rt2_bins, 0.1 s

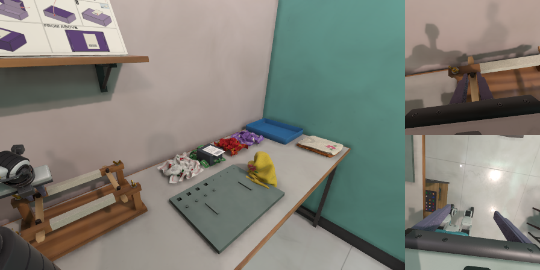R 416 -145 416, 0 0 -100, 0 -100 0, 128. L 31 867 141, 2 61 -80, 100 -3 0, 26. Base. Head 49 24. Camera 131 70 617, 60 69 -41, 75 -66 0

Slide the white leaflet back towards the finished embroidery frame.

0 128 128 128 128 128 128 0 128 125 134 128 128 128 156 128 128 128 128 128
